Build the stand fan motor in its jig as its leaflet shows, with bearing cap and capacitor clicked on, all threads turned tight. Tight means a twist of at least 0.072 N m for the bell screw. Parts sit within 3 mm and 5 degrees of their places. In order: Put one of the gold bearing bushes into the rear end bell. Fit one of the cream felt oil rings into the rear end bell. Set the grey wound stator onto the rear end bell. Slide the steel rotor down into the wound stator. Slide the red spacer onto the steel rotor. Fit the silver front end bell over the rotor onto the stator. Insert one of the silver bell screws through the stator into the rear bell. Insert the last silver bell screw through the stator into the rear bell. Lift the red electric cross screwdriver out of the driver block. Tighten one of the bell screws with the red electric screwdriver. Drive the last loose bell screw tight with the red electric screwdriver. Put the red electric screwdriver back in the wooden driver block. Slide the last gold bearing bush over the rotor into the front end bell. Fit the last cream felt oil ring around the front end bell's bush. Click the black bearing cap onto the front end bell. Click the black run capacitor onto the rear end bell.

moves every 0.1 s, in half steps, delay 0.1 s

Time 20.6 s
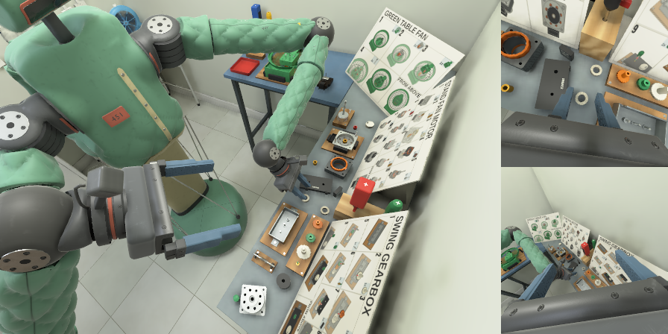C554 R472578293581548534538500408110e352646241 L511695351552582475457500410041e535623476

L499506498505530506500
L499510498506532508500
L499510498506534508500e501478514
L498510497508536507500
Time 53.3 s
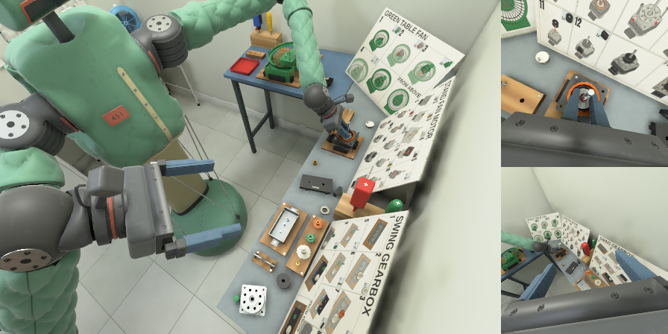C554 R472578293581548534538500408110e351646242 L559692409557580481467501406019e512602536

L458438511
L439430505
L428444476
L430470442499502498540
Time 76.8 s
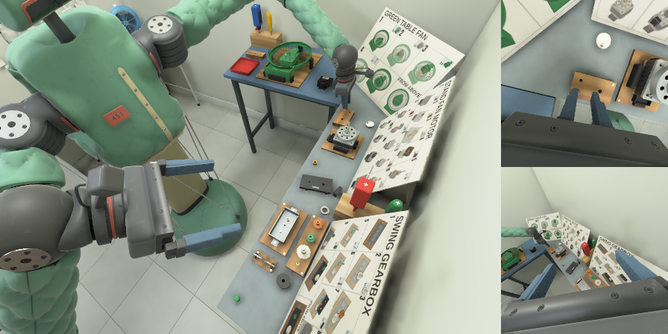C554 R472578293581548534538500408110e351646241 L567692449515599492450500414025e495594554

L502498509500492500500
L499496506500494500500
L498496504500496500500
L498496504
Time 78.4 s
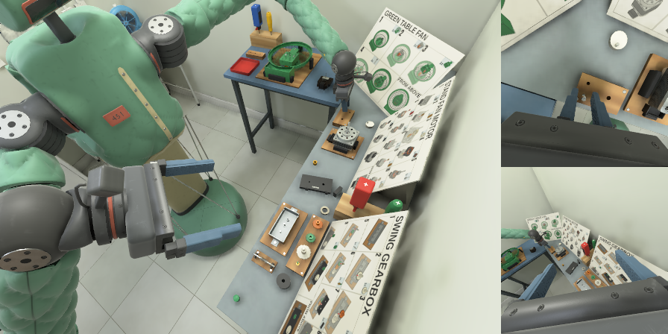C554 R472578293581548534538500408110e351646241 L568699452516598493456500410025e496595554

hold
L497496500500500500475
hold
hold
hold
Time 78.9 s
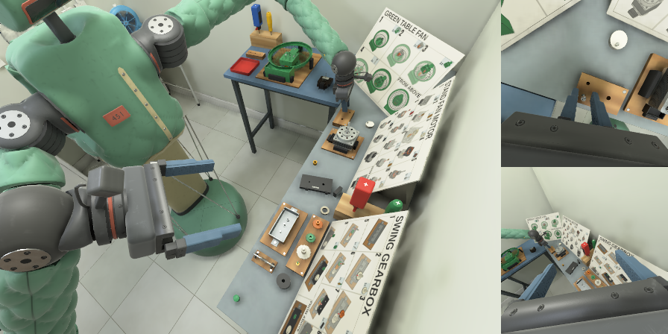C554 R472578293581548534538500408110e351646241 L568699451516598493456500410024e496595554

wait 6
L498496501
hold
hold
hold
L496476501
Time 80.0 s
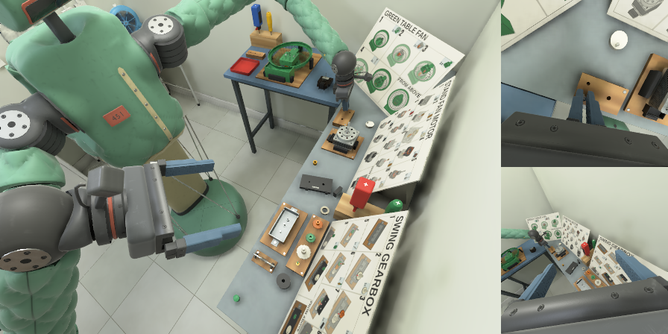C554 R472578293581548534538500408110e351646241 L568699452516598493456500410008e496595554

L496454498500502500500
L494440475500512500500
L492434452500524500500
L490438433500532500500
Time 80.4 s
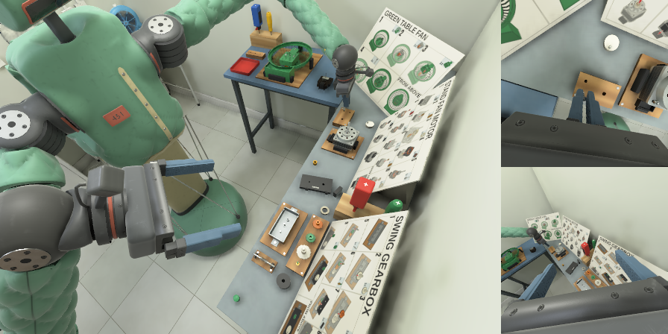C554 R472578293581548534538500408110e351646241 L567691449516598492453500412008e495594555

L489442424500536500500
L488444422500536500500
L487444425500538500500
L484446425500538500500
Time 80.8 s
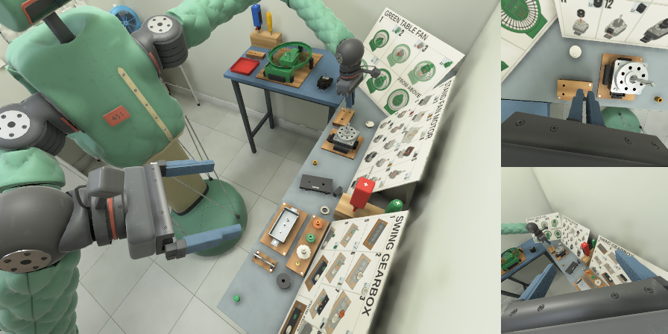C554 R472578293581548534538500408110e351646241 L566679434513598488432500427008e500595549

L485444422500538500500
L486444423500536500500e548506447
L487446425500536500500e547502446
L487446425500536500500
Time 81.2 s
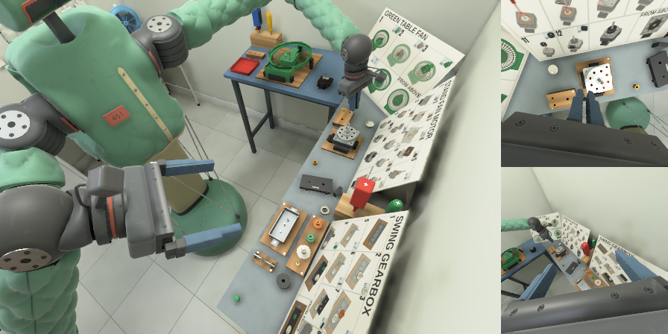C554 R472578293581548534538500408110e351646241 L563668417509599486414500449008e508597541

L487458425500536500500
L487500435500532500500
L491544450499526498500
L494570472499514498500
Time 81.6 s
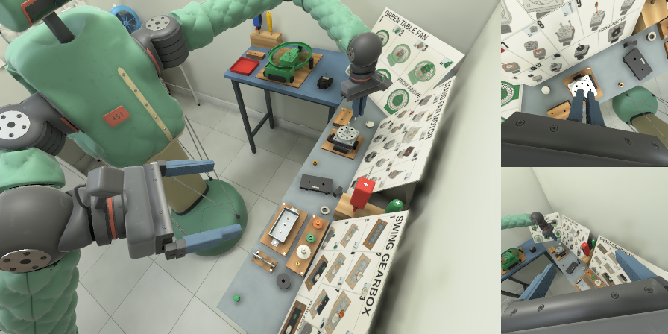C554 R472578293581548534538500408110e352646241 L561662401505599484403500474008e517598530

L496578491
L496568501
L497546502500500500500e509508486
L497528500
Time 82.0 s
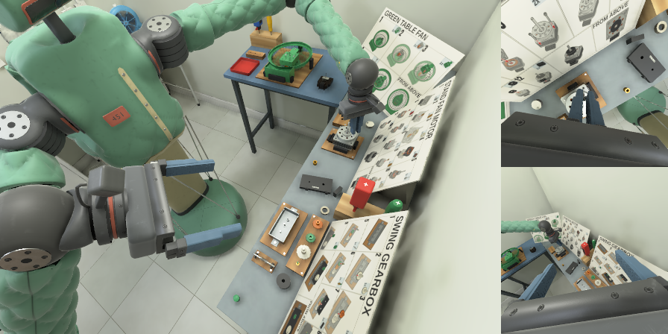C554 R472578293581548534538500408110e352646241 L560678397504599483402501480008e519602526

L498518497
L496514498
L497508500
L498504501
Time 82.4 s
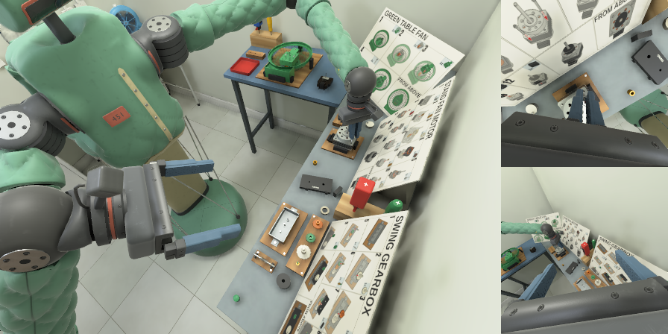C554 R472578293581548534538500408110e351646241 L560684397504599483402500481008e520603524

L498502501
hold
hold
hold
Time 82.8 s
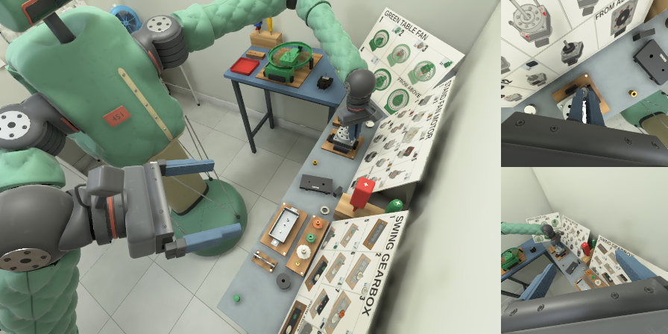C554 R472578293581548534538500408110e352646241 L560685397504599483402500481008e520603524

hold
L497498500
L497500500
L496500501
L496500501
L497500500
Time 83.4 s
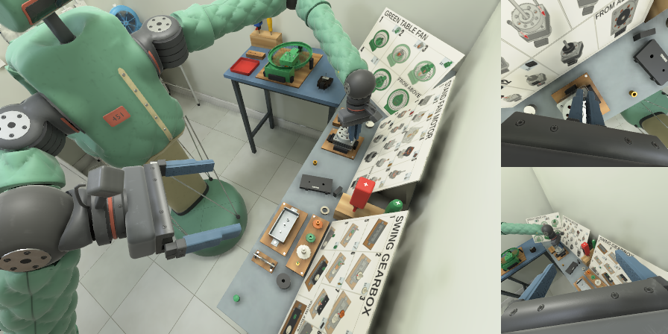C554 R472578293581548534538500408110e352646241 L560685397504599483402500481008e520603524

L497502500
L497506500
L497508500
L497506500
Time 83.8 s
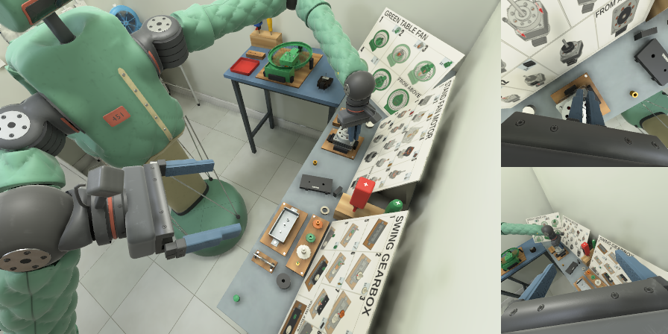C554 R472578293581548534538500408110e352646241 L560687397504599483402500481008e520604524

L498506501
L498508501
L497508500
L497506500
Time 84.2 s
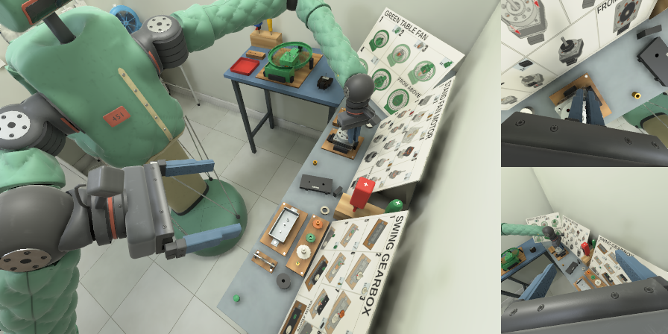C554 R472578293581548534538500408110e352646241 L560689397504599483402500481008e520604524

L497506500
L497506500
L497504500
L498502501
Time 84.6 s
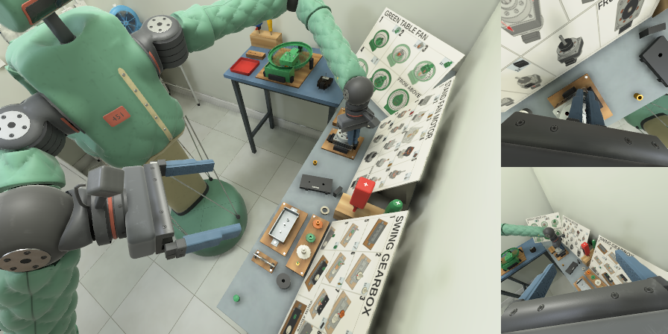C554 R472578293581548534538500408110e352646241 L560692397504599483402500481008e520605523

L497502502
hold
L497496500
hold
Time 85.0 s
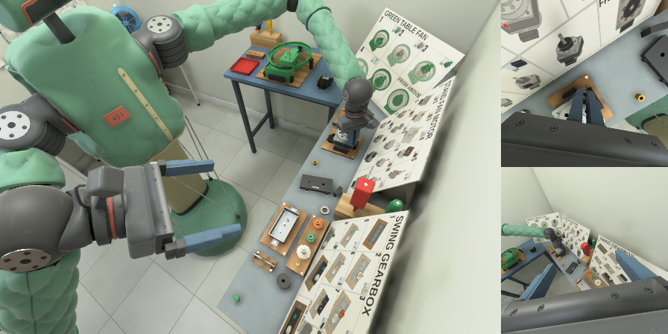C554 R472578293581548534538500408110e352646241 L560693397504599483402500481008e520605523

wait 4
L497496500500500500510
L497496500500500500506
hold
hold
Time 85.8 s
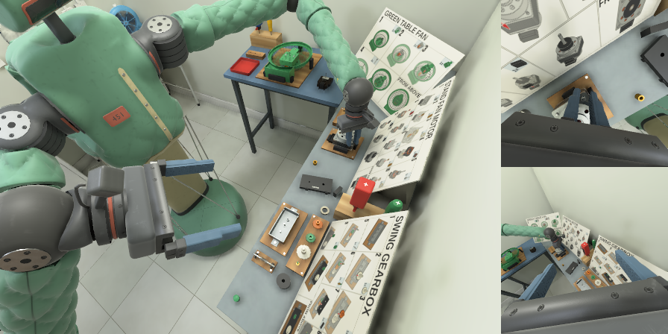C554 R472578293581548534538500408110e352646241 L560693397504599483402500481018e521605523

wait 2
L498494501
L497478500
L496458498
L493434488500496500500
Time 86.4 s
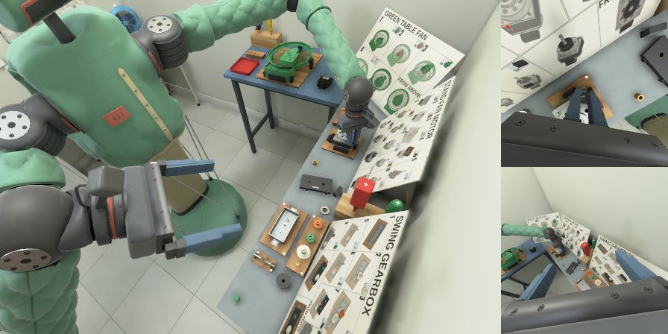C554 R472578293581548534538500408110e352646241 L560691397504599483402500481014e520605523

L491414474501490502500
L488414454504484502500
L485424436504478502500
L482434421505474504500e543496416
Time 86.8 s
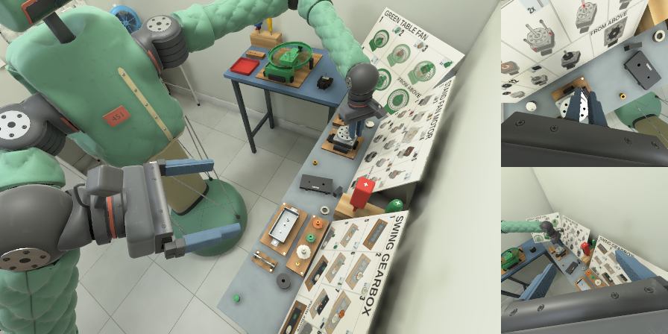C554 R472578293581548534538500408110e351646241 L559677393504599484403500475014e522603520

L480444415505472504540e544492408
L479448414505470504540
L478446412505470504540
L478444412507470502540
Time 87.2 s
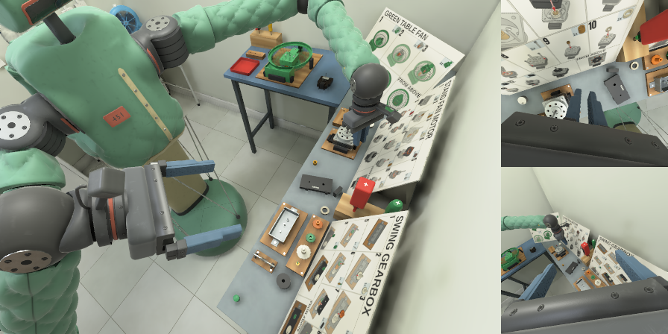C554 R472578293581548534538500408110e352646241 L556663373504599489411498454015e530601504

L477448415507470502521
L478446412505470504500
L479448414505470504500
Re505506504 L478448412505470504500e520482389
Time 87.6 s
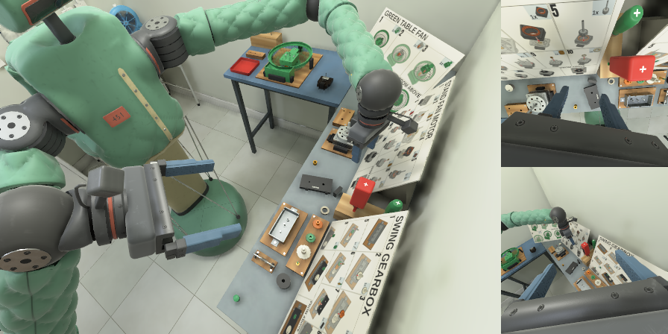C554 R472578293581548534538500408110e352646241 L551652354503600495425499434058e537599483

L477452415505472504500
L481476427504476502500
L484504445503480500500
L490520470501488502500
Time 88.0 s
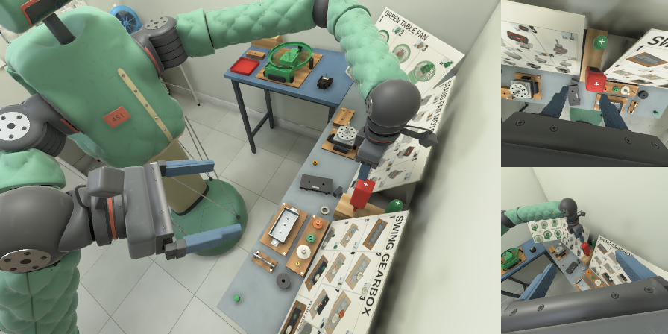C554 R472578293581548534538500408110e352646241 L547643335501600499440500420058e540595463

L495522489
L497516500
L498508501
L498502501
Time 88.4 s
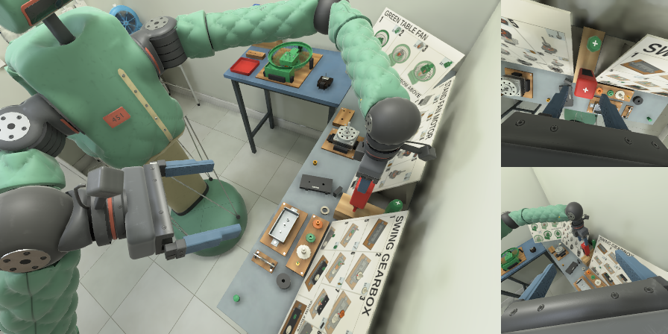C554 R472578293581548534538500408110e352646241 L546648331500600500445500417058e540597458

hold
hold
hold
L499518498
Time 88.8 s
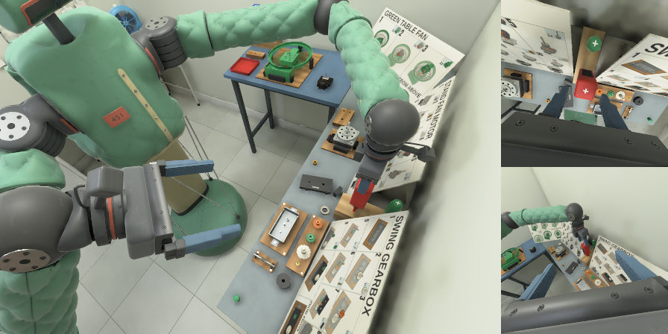C554 R472578293581548534538500408110e352646241 L546649331500600500444500417058e540598458

L498540497
L498558497
L499566498
L497556500
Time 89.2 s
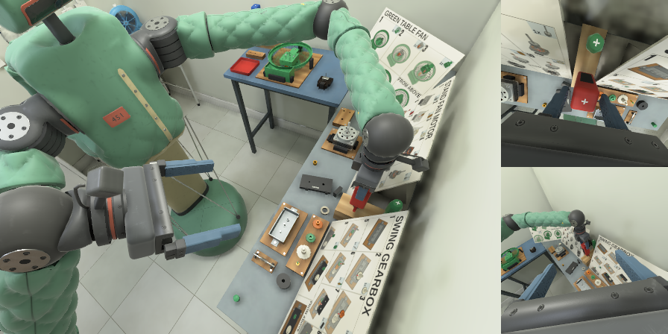C554 R472578293581548534538500408110e352646241 L547659330500600500445500417058e540602458

L497542502e499516486
L496524501e500508483
L496510501e499510486
L497502500
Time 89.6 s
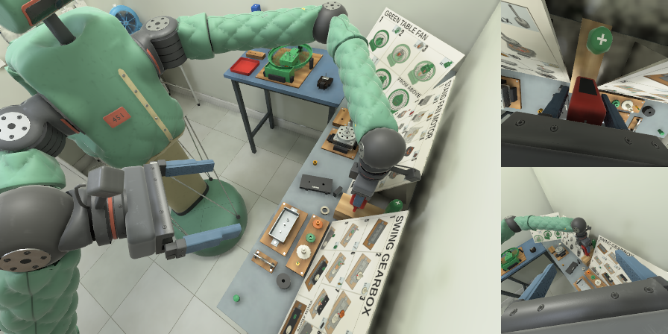C554 R472578293581548534538500408110e352646241 L547668331500600500445500417058e540605458

hold
hold
L497496500502500499473
hold
hold
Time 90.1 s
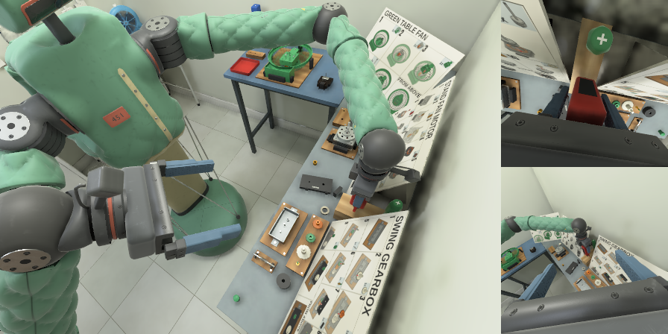C554 R472578293581548534538500408110e352646241 L547668330500600500445500417058e540605457

L497498502
hold
hold
hold
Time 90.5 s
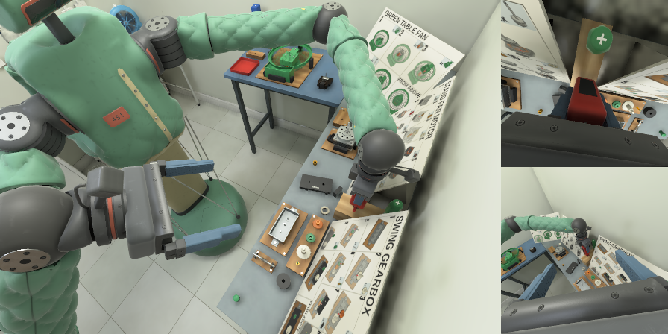C554 R472578293581548534538500408110e352646241 L547668331501600500445501417042e540605457

hold
L497478500
L497452500
L497420500
L498398507
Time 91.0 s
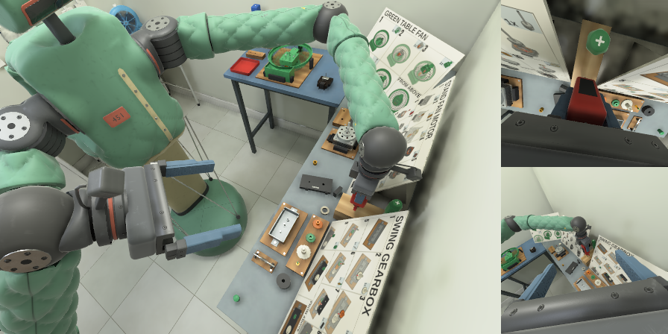C554 R472578293581548534538500408110e352646241 L547665330500600501444501417042e540604457

L502410530
L509432560
L516464585
L520488602498500501500
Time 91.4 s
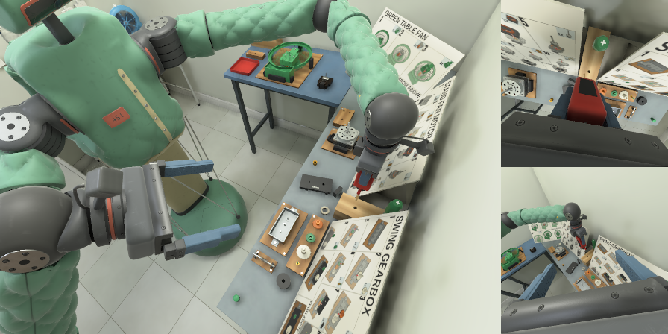C554 R472578293581548534538500408110e352646241 L547648335500600500445501417042e540597464

L520502605e487500587
L518502606
L519498603
L518498606
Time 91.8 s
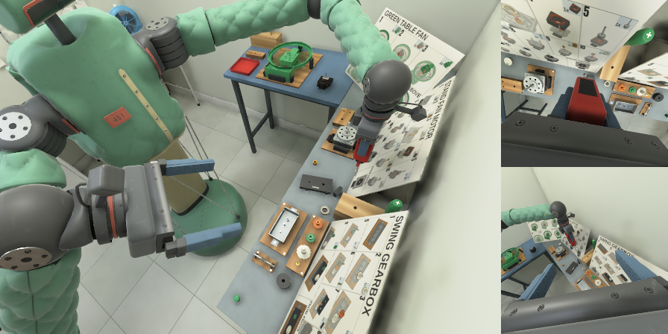C554 R472578293581548534538500408110e352646241 L552647360500600499444499417042e536596486

L517500604
L519500603
L516498593e473494565
L513500582
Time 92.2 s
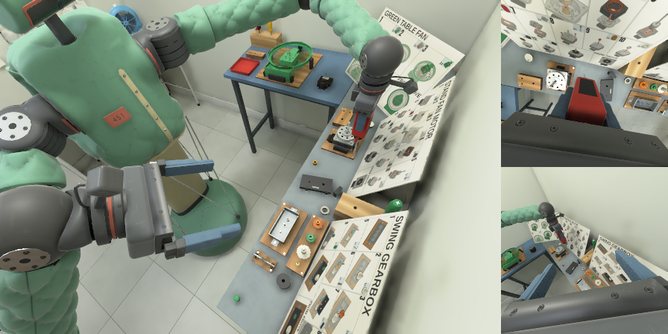C554 R472578293581548534538500408110e352646241 L556647380500600499444499417042e529597507

L509500560
L506500538
L502504523
L499508513
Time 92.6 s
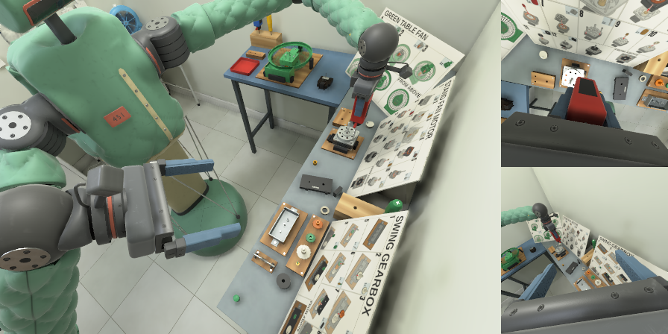C554 R472578293581548534538500408110e352646241 L560649397500600499444499417042e523596519

L498508504
L497504500
L497500500
L497498500
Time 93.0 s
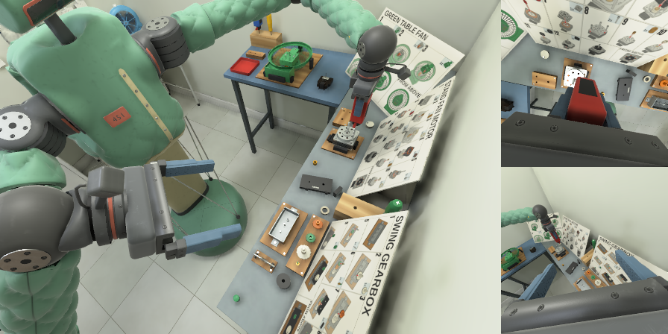C554 R472578293581548534538500408110e352646241 L560651399500600500445500417042e523597520

hold
L496496501
hold
L497494500
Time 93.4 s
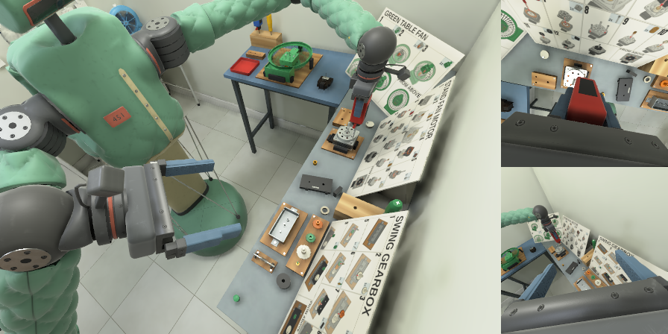C554 R472578293581548534538500408110e352646241 L560652399500600500445500417042e523597520

hold
hold
L497496500
L496500501
L496504501
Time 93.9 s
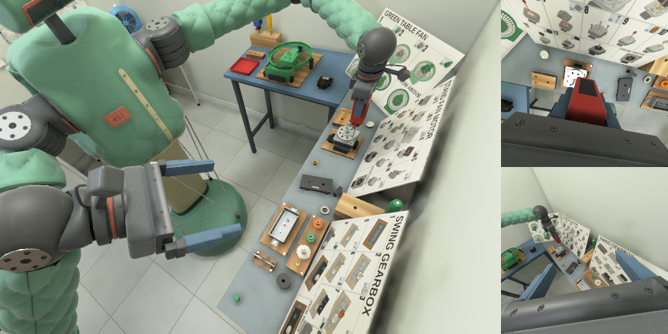C554 R472578293581548534538500408110e352646241 L560652399500600500445500417042e523597520

L497504500
L497504500
L497504500
L497504500
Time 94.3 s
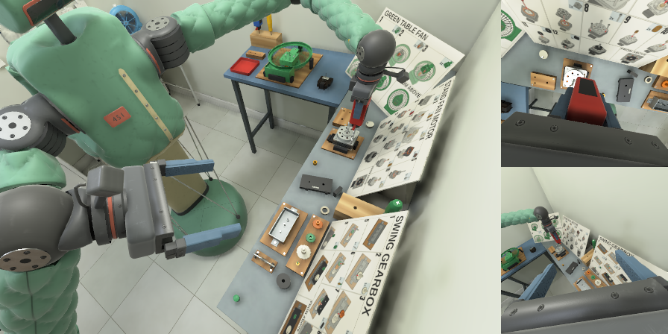C554 R472578293581548534538500408110e352646241 L560654399500600500445500417042e523597520

hold
hold
hold
hold
